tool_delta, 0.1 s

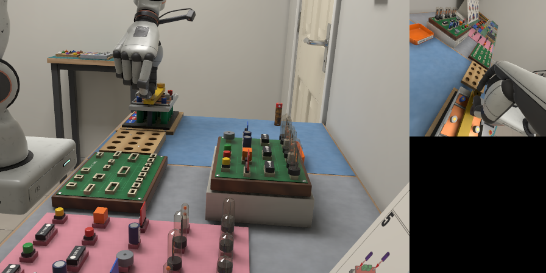R -137 248 1081, 1 100 1, -13 1 -99, 6, tips 23 46 154, 25 85 156, 9 61 94, -14 58 84, -30 58 76. Base. Camera 338, 1 31 95, 100 -4 0

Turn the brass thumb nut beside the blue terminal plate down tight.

R501501502499499554494t502508497i502493497m500500497r499501497l500501497 B500500500
